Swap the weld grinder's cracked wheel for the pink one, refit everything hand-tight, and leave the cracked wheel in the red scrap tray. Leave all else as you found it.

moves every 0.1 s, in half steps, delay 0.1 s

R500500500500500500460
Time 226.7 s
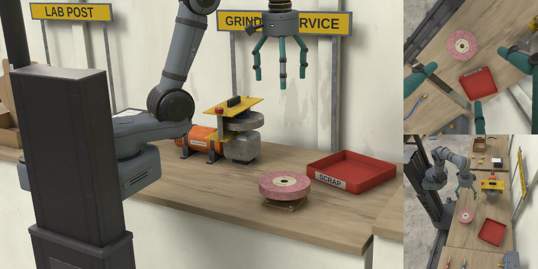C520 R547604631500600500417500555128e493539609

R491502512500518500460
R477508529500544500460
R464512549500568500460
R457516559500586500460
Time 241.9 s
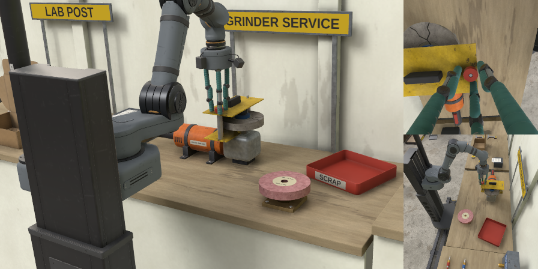C520 R502638690499600500504500400038e478542641

R498500501500604500500
R500500500500608500500
R500500500500608500500
R500500500500608500500
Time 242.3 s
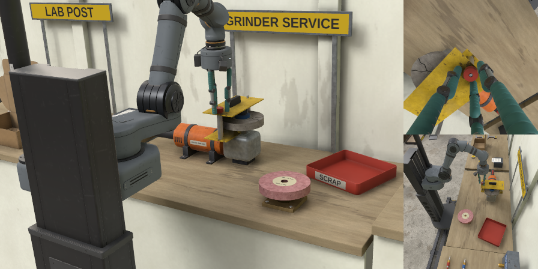C520 R502638690500600500434500424038e477541641

R500500500500608500500
R500500500498608501500
R500500500498608501500
R500500500500608500500
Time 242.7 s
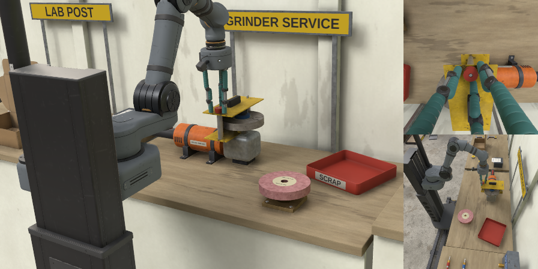C520 R502638690499600500401499485038e475541643

R499500498500608500500
R500500500500608500500
R500500500500608500500
R500500500500606500500
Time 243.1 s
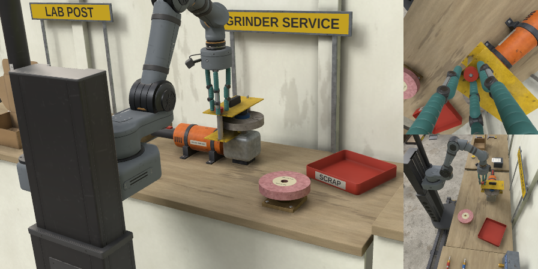C520 R502638690499600500428500569038e473540644

R500500500500606500500
R500500500499608498500
R500500500499608498500
R500500500500608500500
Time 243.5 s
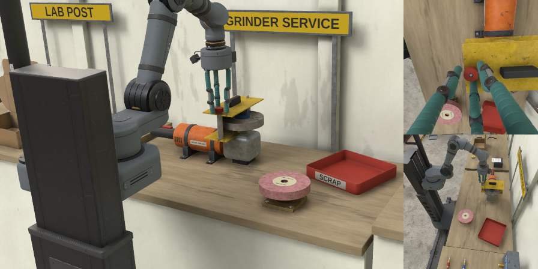C520 R502638690500600500489500599038e470540646

R500500500500608500500
R500500500500608500500
R500500500500606500500
R500500500500608500500
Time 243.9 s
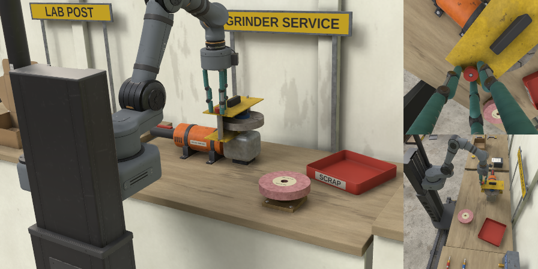C520 R502638690500600500572500570038e468541648

R500500500500608500500
R500500500500608500500
R500500500500606500500
R500500500498600501500
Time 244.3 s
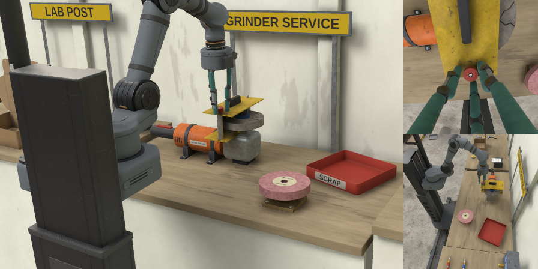C520 R502638690500600500600500496038e466541649

R500500500498564501500
hold
hold
hold
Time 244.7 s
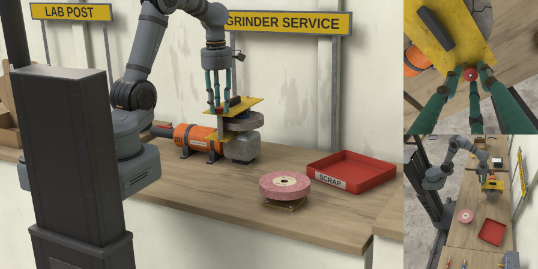C520 R502638690499600500591501459038e465542650

R500500500499500498486
hold
hold
hold
hold
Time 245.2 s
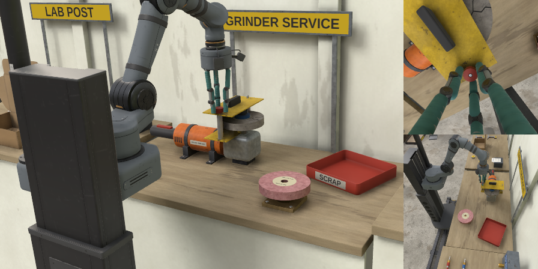C520 R502638690500600499591500459029e464542650

hold
R500500500500476500494
R500500500500432500500
R500500500500402500500
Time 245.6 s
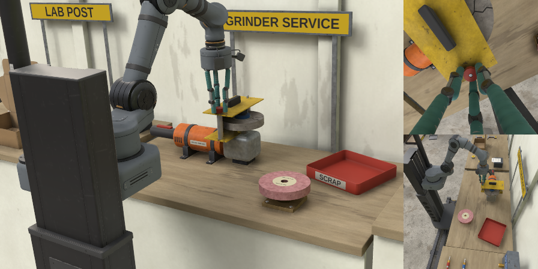C520 R502638690500600499594500465028e465542650

R500500500500392500500
R500500500500392500500e518496487
R500500500500392500500
R500500500501392502500
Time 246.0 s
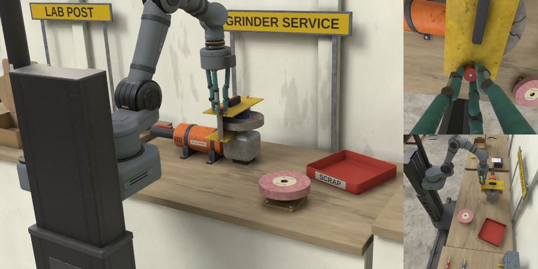C520 R502638690500600499595500531028e467541648

R500500500500392500500
R500500500500394500500
R500500500500392500500
R500500500500392500500
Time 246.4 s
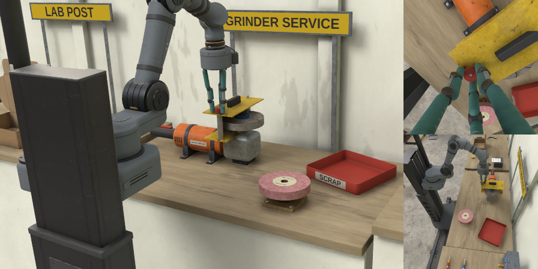C520 R502638690500600500535500594028e470541646

R500500500500392500500
R500500500500392500500
R500500500500392500500
R500500500500392500500
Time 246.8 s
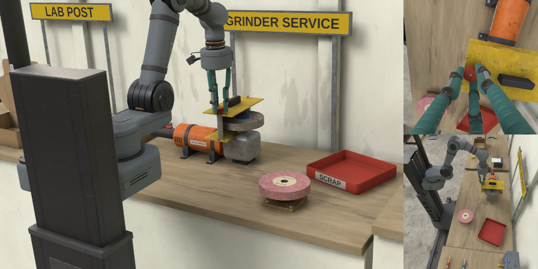C520 R502638690500600500457500590028e472540645

R500500500500392500500
R500500500500392500500
R500500500500392500500
R500500500500392500500
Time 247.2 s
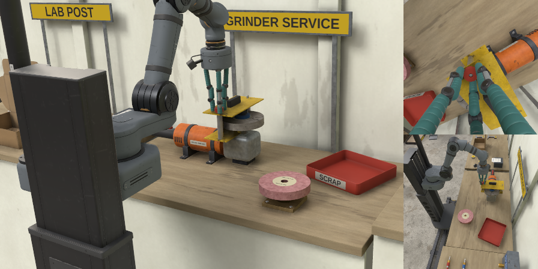C520 R502637690500600500405500531028e474541643

R500500500500392500500
R500500500502392499500
R500500500502392499500
R500500500500392500500
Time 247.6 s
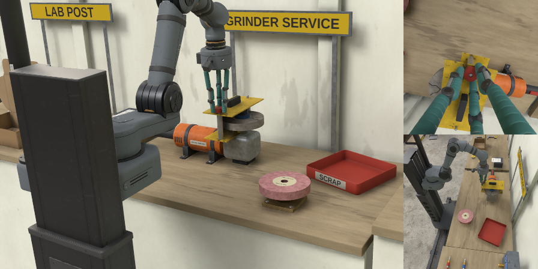C520 R502637690499600500407499462028e476541642

R500500500500392500500
R500500500502392499500
R500500500502392499500
R500500500500416500500
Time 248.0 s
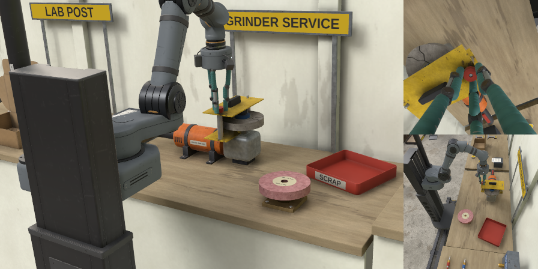C520 R502637690499600500472500404028e478542641

R500500500500458500500
hold
hold
R500500500500500500510
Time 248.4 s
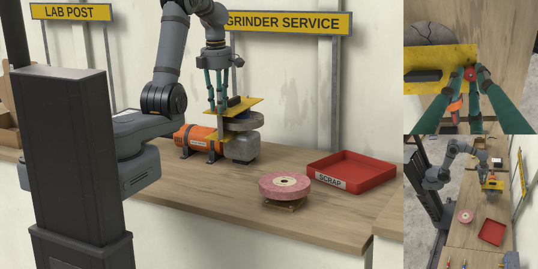C520 R502637690499600500511500401028e479542640

hold
hold
hold
R500500500500508500500
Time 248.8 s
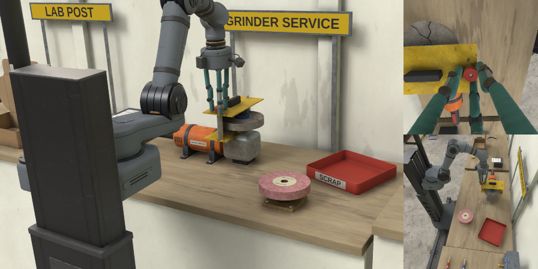C520 R502637690499600500511500401035e479542640

R500500500500546500500
R500500500500586500500
R500500500500604500500
R500500500500608500500
